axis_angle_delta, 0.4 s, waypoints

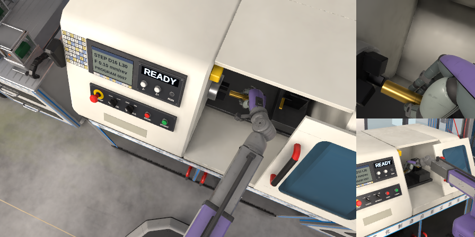R 877 -22 175, 30 41 -86, 93 6 36, 18, tips 14 29 122, 21 62 123, 4 63 123, -13 62 120, -27 60 108. Camera 348 44 1169, 31 14 -94, 39 -92 0

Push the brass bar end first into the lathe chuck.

position: 0.2 0.6 0.1; gripper: 0.3; thumb: 0.3 2.4 -1.0; index: 0.0 -1.2 -0.3; middle: 0.0 -0.6 -0.2; ring: 0.1 -0.4 -0.2; little: 0.0 0.0 0.0
